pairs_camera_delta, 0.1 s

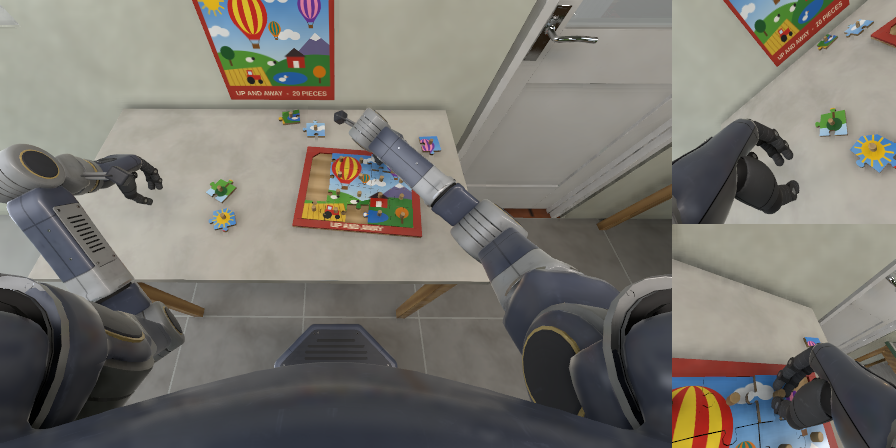R 135 -192 778, 3 45 89, 62 -71 33, 5, tips 15 37 124, 23 57 125, 6 57 125, -10 41 61, -22 40 55. L -425 -72 604, 0 47 88, 0 88 -47, 26, tips 15 -26 124, 24 -68 125, 6 -67 125, -10 -40 66, -21 -40 59. Base. Head 0 62. Camera 636, 0 -47 -88

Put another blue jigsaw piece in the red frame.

R: position x=+0 y=+3 z=+5 grip=-5 thumb thumb_x=+0 thumb_y=+3 thumb_z=-1 index index_x=+0 index_y=-2 index_z=-1 middle middle_x=+0 middle_y=-1 middle_z=-1 ring ring_x=+0 ring_y=+0 ring_z=+0 little little_x=+1 little_y=+0 little_z=+0 | L: position x=+0 y=+0 z=+0 grip=+1 thumb thumb_x=+0 thumb_y=+0 thumb_z=+0 index index_x=+0 index_y=+0 index_z=+0 middle middle_x=+0 middle_y=+0 middle_z=+0 ring ring_x=+0 ring_y=+0 ring_z=+0 little little_x=+0 little_y=+0 little_z=+0 | base forward=+0 left=+0 turn_left=+0.0
